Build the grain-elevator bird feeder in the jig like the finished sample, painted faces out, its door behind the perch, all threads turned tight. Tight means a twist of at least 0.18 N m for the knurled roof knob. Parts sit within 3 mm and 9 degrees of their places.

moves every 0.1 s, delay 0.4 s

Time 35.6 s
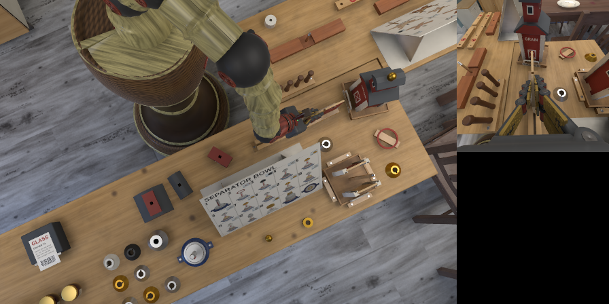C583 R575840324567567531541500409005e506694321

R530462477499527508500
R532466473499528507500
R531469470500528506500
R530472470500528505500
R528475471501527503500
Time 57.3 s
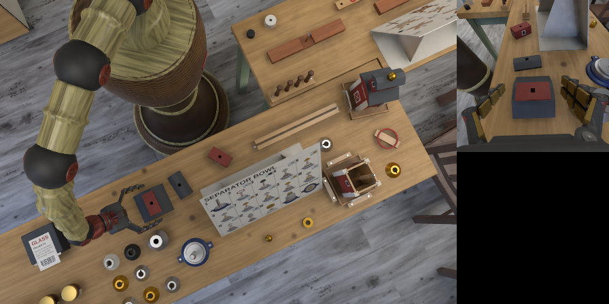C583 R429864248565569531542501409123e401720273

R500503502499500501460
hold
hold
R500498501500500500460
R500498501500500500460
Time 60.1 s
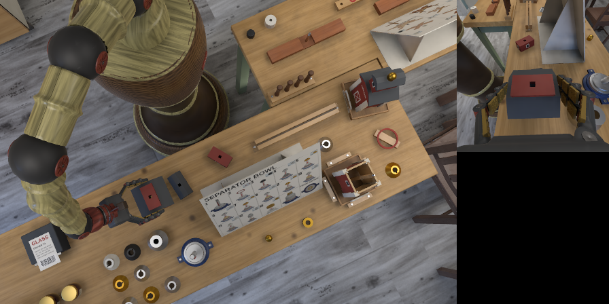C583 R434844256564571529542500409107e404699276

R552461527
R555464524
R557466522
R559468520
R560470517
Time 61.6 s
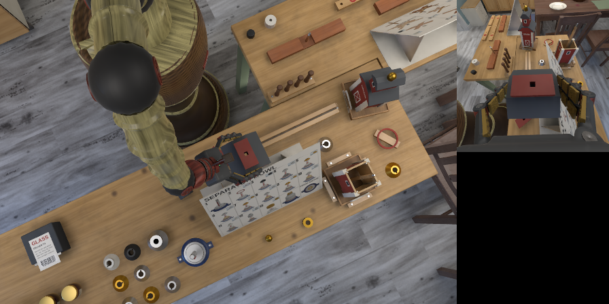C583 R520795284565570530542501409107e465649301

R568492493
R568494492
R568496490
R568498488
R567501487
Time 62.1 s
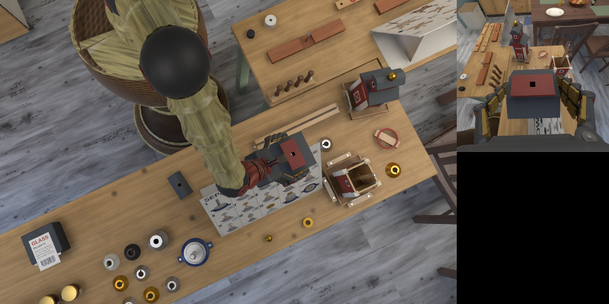C583 R550791282565570530542501409107e480650305

R566504486
R565508485
R563512484
R551516486
R535518490499502498500
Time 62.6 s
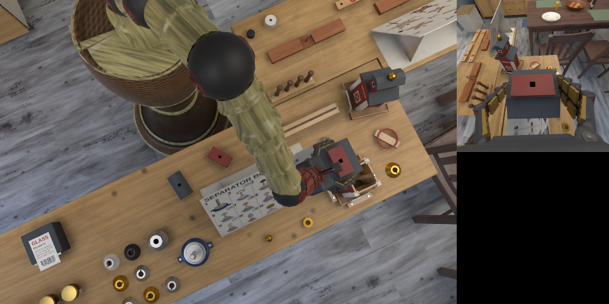C583 R584791276564570531542501409107e497659306

R518515495
R506510499
R500504500
hold
hold
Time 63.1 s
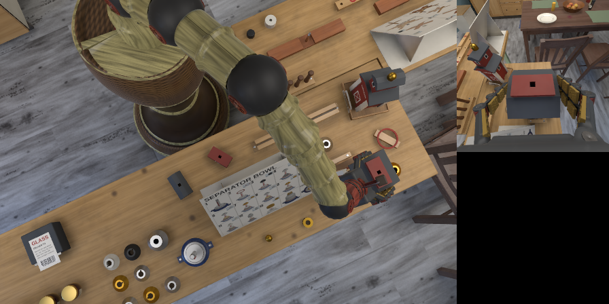C583 R611799269565570531542501409107e511677303

hold
R500499502
R500500502500500501500
R499502502
R499503502500499501500
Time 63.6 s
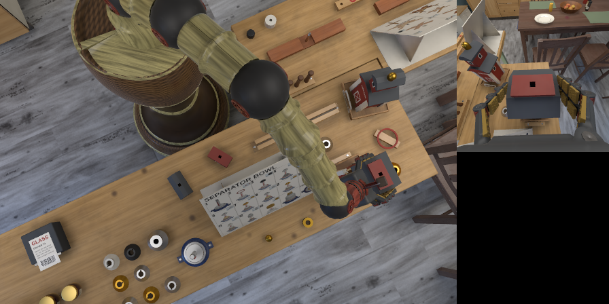C583 R613802268566569529541500409107e513681303

R499504502
R500504502
R499504502
R499504501
R499503501
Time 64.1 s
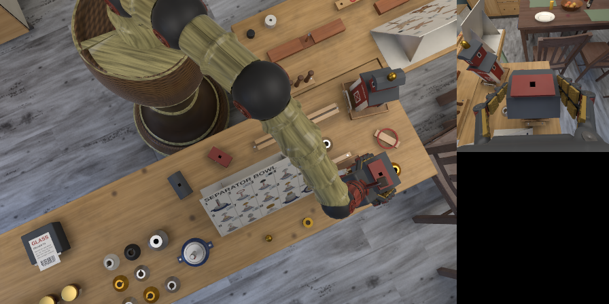C583 R613804268565570530541501409107e513682302

R499503502
R499503502
R499504502
R499505502
R498505502
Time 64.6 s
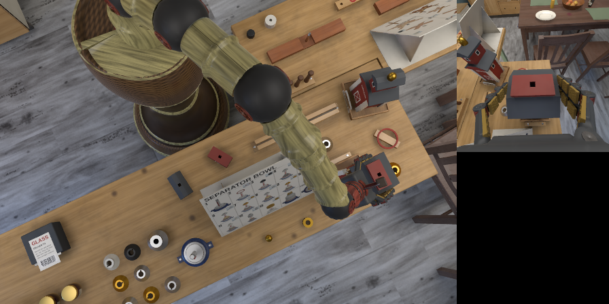C583 R614807268565570530541501409107e514685302

R499504502
hold
hold
R499497501
hold
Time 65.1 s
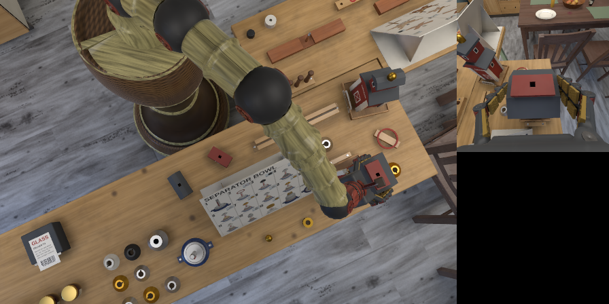C583 R613810268565570530541501409107e515687301

hold
hold
hold
R498497502
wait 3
R499508502
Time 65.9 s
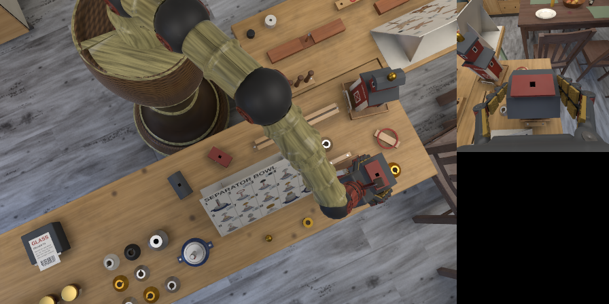C583 R614811268565570530541501409107e515688301

R499518502
R499530502
R499534501
R499537501
R499535502
R499526502
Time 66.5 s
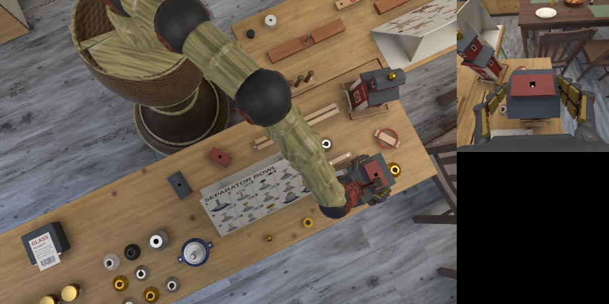C583 R613814268564570530542501409107e515690301

R499517502499500500519
R499507501
R499502502
hold
hold
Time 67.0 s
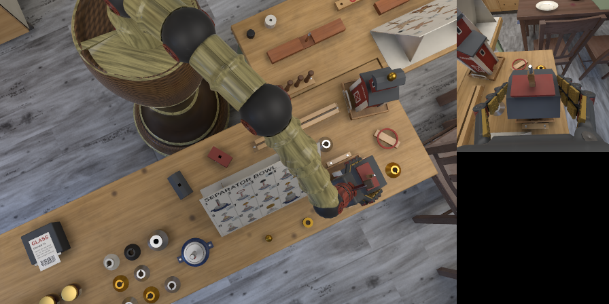C583 R613832268565570531542501409107e517705298

hold
hold
hold
hold
hold
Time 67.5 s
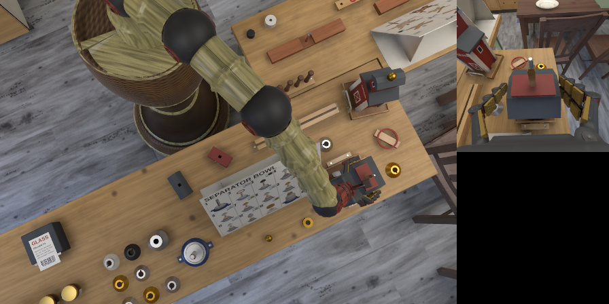C583 R613835268564570530542501409118e518707298

R499482501500501500500
R498465502499503501500
R492450504498509504500
R483449510497515508482
R472449514497521511500
R462453517497524513500
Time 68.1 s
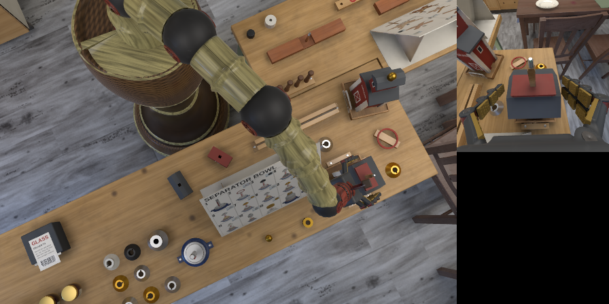C583 R613834268564570530541501409126e518706298

R453461519499526513500
R448469520500526513500
R444478520501527512500
R443484519501528511500
R444491518502528508500
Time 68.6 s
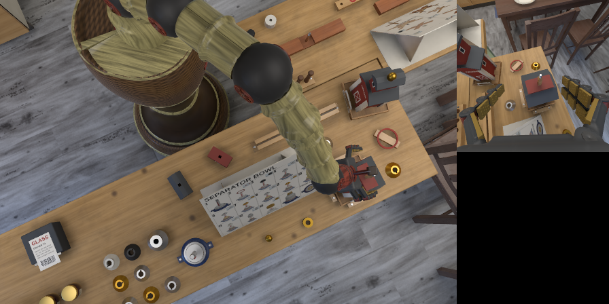C583 R604810272560579509514500401126e512672311

R446495517502526506500
R449500515502524504500
R456503513501521502500
R463505510500518501500
R466506509500517501500
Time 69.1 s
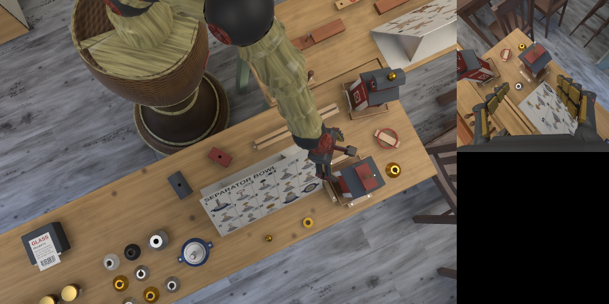C583 R575798282543589483462501407108e499647330

R467507508499517500500
R465509508499518499500
R463511508498519499500
R459513507497522499500
R454518507496525498500e478523522
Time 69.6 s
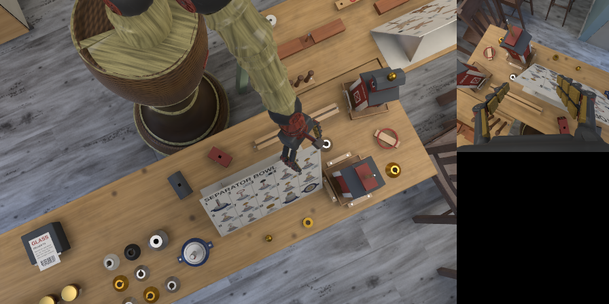C583 R557800287534590473436501424108e488649340

R451523507494527497500
R450528506492528497500e496523511
R452530503491529498500
R453534502490528498500
R454539501489528499500
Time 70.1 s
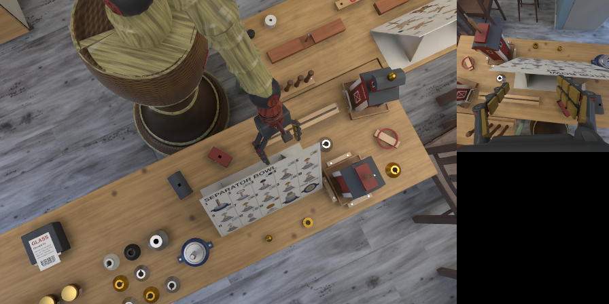C583 R538807290524588459413501452108e472659353

R455541500488528500500
R457542500489527501500
R460543499489525502500
R466544498490524504500
R472544498491522505500
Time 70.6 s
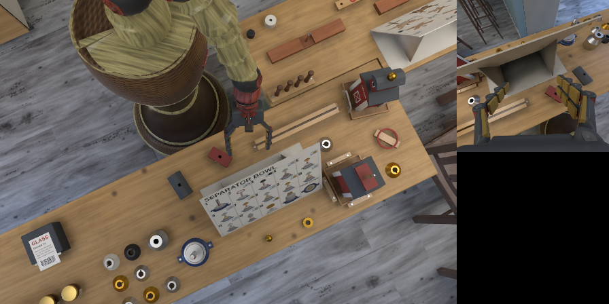C583 R514823292502580439400501498108e479671354

R479543498492519505500
R485536499494514503500
R492525500497508501500
R496512501499503500500
hold
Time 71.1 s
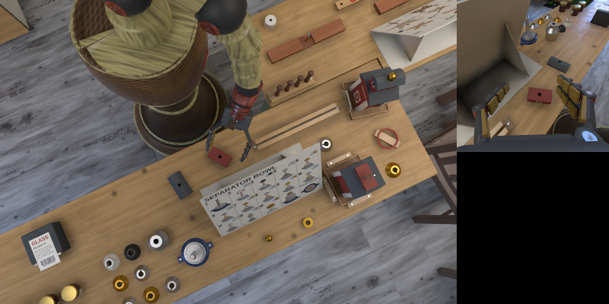C583 R496845291470567432408500540108e497696348

hold
hold
hold
hold
R500508499
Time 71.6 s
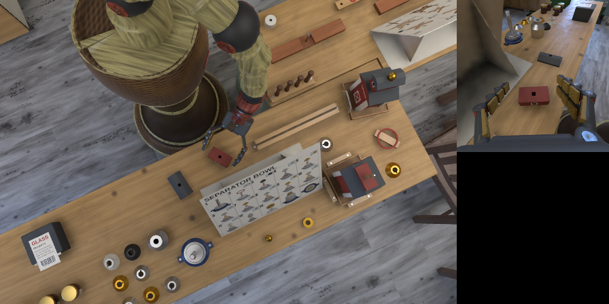C583 R492857291459562433415500553108e503711346

R499509500
R498506500
Re496502503
hold
hold
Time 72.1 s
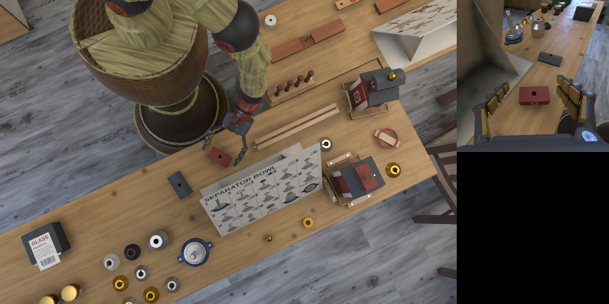C583 R493858291459562433415500552108e503712346

hold
hold
R500499500
R500500499
hold
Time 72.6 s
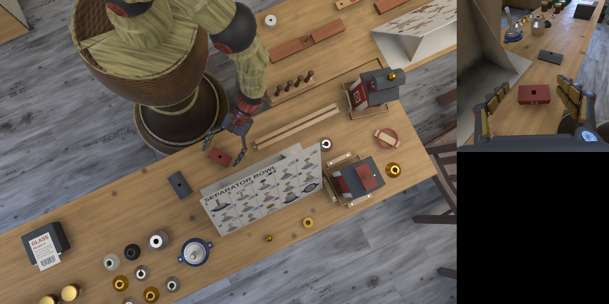C583 R492859291459562433415500552108e501714347

hold
hold
R498520501500500501460
R498537502500499501460
R497533502500499501460
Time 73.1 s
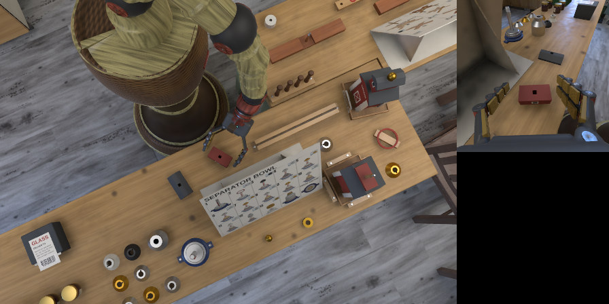C583 R493860291459562433415500552108e502714346

R500512501
R499500501
R497498501501500499460
R498499501500500500460
R499499500500500500460
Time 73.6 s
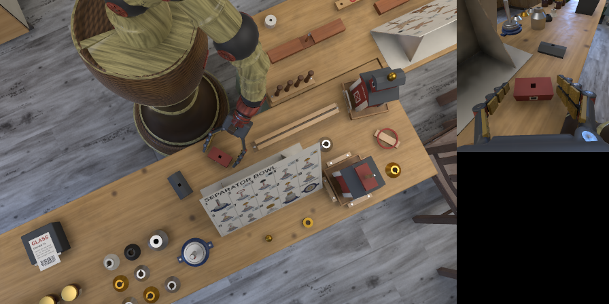C583 R492870291458561432415499552108e504725346

R500499500500500500490
R500499500500500500490
R499499500500500500490
hold
hold
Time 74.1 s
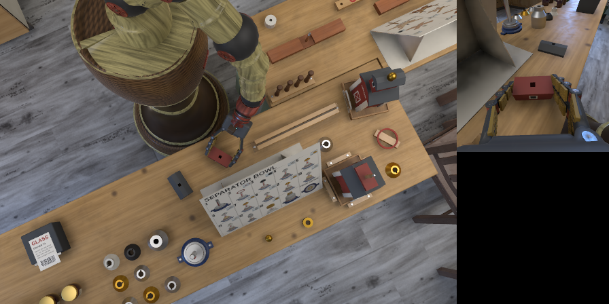C583 R492870291459561433414499552083e504725346

hold
hold
R501486501502498500500
R504471502503495499500
R512458504505490498500
R517453508506485498500
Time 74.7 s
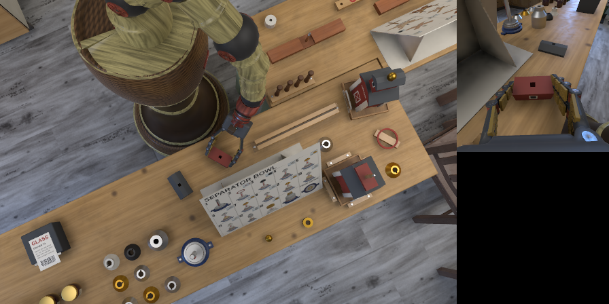C583 R492870291459561432414499552083e504725346

R523451510507481498500
R527452511508478497500
R530454511508477497500
R533453510509475498500
R536452509510474499500
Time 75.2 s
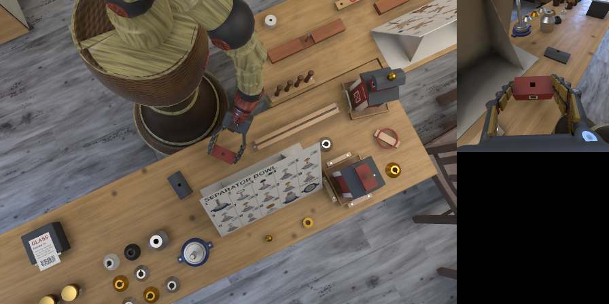C583 R496857293469567432408499540083e499708348

R538453508510473500500
R539455508509473501500
R541457506508472502500
R543458505508472503500
R543459503507472503500
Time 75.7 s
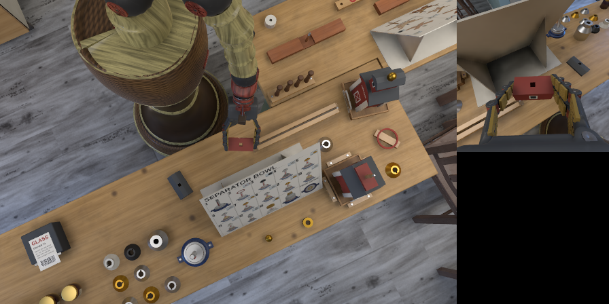C583 R512834298500577437400500499083e487679354

R544460501506471503500
R545461499504471502500
R547463498503471502500
R548465496502471501500
R550467493501471500500
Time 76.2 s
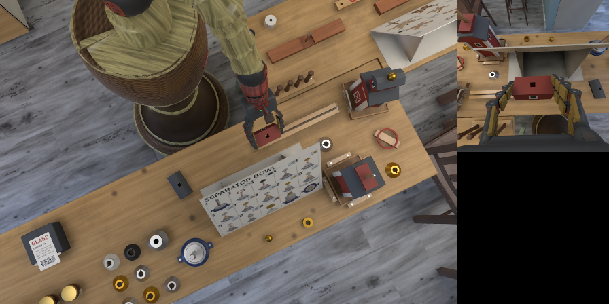C583 R533813301523586454411499454083e479658354

R552470489500471499500
R553473486499471497500
R553477482499471494500
R553480480498472491500
R552485477498473488500
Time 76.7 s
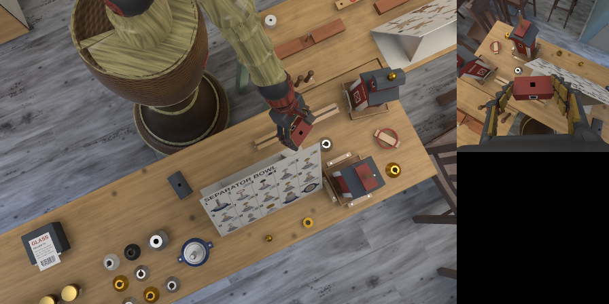C583 R559795299539589476448500414083e482647348

R551491474499474486500
R547498472500477485500
R542502471501479485500
R535506473502482486500
R529509476502485488500
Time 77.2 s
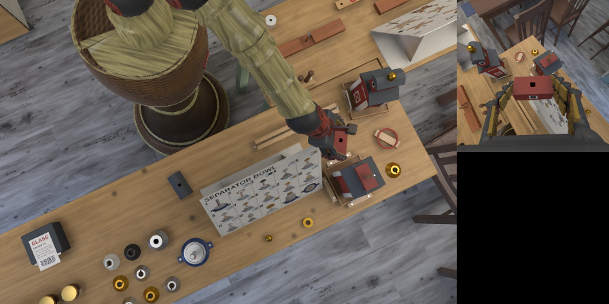C583 R583786291554584495490500401083e483657343

R525511478502487489500
R523513479502488490500
R520519479502490491500
R517524481502492493500
R510522488
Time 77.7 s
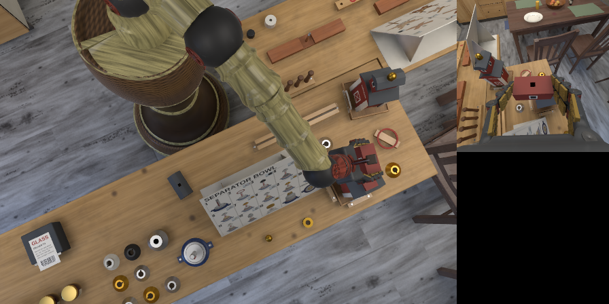C583 R603789277568571519526501403083e492680325

R504515495
R499505501
hold
hold
hold
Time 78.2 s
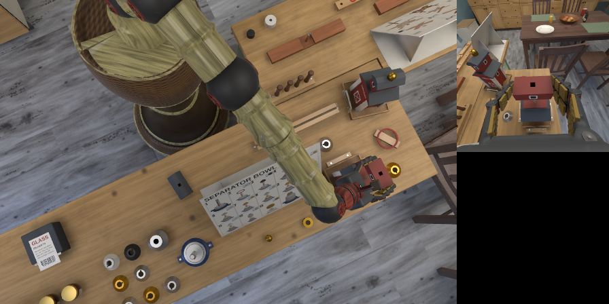C583 R612799268571561534542502409083e501701311

hold
R500500501499500499500
R500499502
R500499503
R499499502
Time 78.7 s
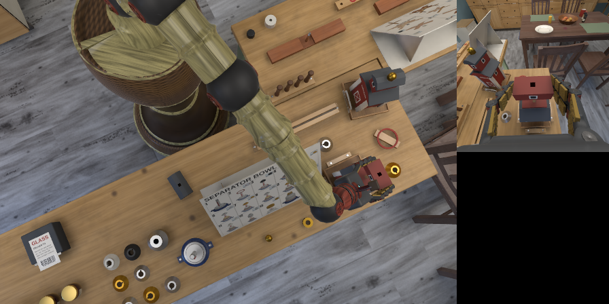C583 R612801268572561533541500409083e501702311

hold
R499499501
hold
hold
hold
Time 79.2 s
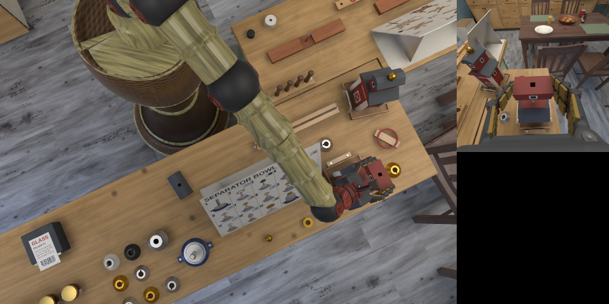C583 R612802268572561532541499409083e501703311

hold
hold
R498497503
R498496503
hold
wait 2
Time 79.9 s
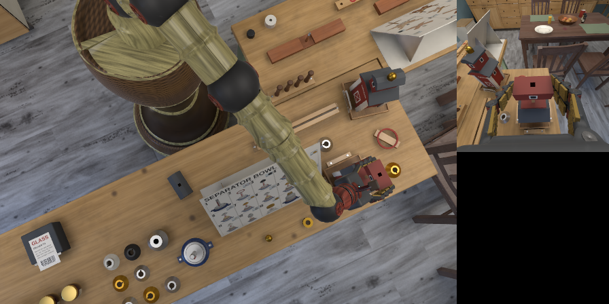C583 R612802268573561532541499409083e501703311

R499498502
R499499502
R499500502
R499502501499500501500
R499503501
R499504502
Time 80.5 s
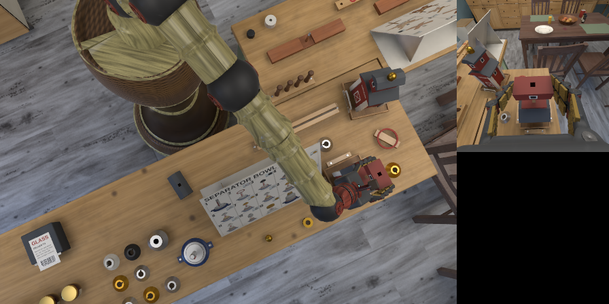C583 R612802268573561532541499409083e501703311

R498504502
R499503502
R499503501
R499504502
R498504502
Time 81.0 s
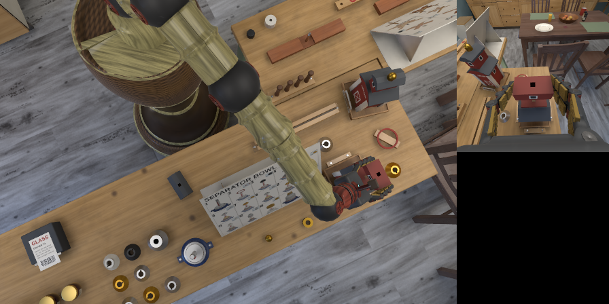C583 R612805268572562532541499409083e501704311

R498504502
R499504501
R499503501
R499501502
hold
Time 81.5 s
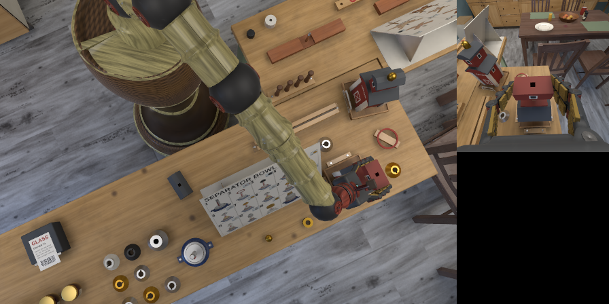C583 R612807268572562532541499409083e502706311

hold
hold
R499506502
R499514501
R499524502
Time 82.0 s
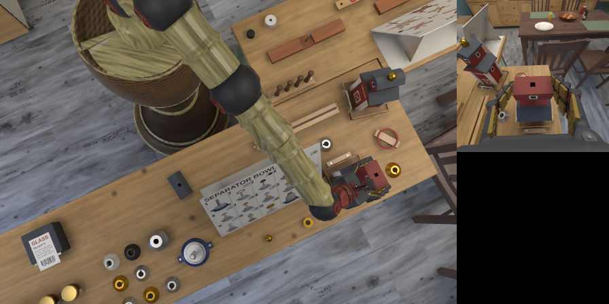C583 R612809268572562532541499409083e502707310

R499525501
R499521502
R499513502500501499519
R499505502
R499501502
R499499501
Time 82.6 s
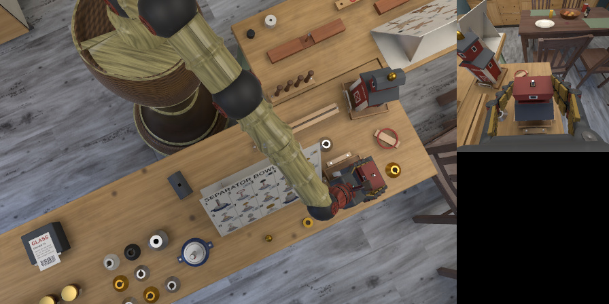C583 R612817268572562532541499409083e503713309

hold
hold
hold
hold
hold
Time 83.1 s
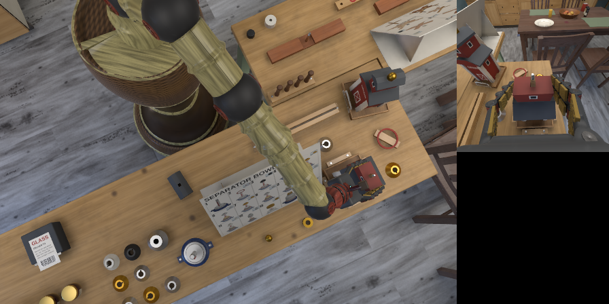C583 R612822268572561532541499409085e503717309

R499498502
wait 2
R499482502e499498502
R496467502
R488456504
R474460509500499501516
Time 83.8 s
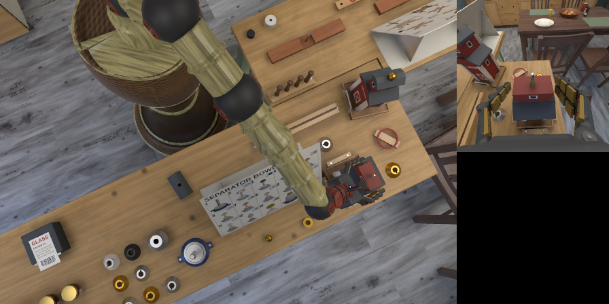C583 R612822268572561532540499409102e503717309

R459464513
R445469515500499500500
R436477517
R433481517
R433486517
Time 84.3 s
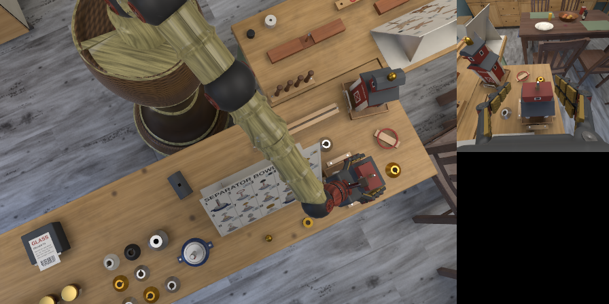C583 R604805270572562531540499408102e496700313

R433490516
R432494516501498501500
R431496515501497501500
R430498514501497501500
R430499513501496501500
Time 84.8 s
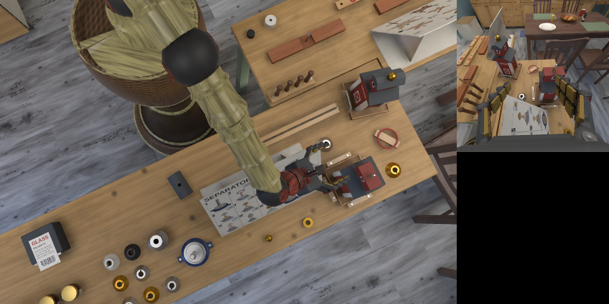C583 R571797278573561530540498408102e477683322

R430502512501496501500
R431503510501496501500
R431506509
R431508508501496501500
R431512506501496501500
